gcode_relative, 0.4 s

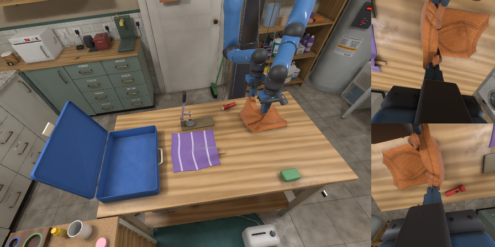R 438 -166 166, 12 0 -99, -1 -100 0, 3. L 572 -155 166, 0 0 -100, 1 100 0, 4. Base. Camera 1161 -599 837, -66 2 -75, 13 99 -8

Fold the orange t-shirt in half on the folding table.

T1 G91 G1 X0.0 Y0.0 Z0.0 A0.0 B0.0 C0.0 S2.7
T2 G91 G1 X0.0 Y0.0 Z0.0 A0.0 B0.0 C0.0 S1.0
M100 (base) -2.0 55.1 -0.1
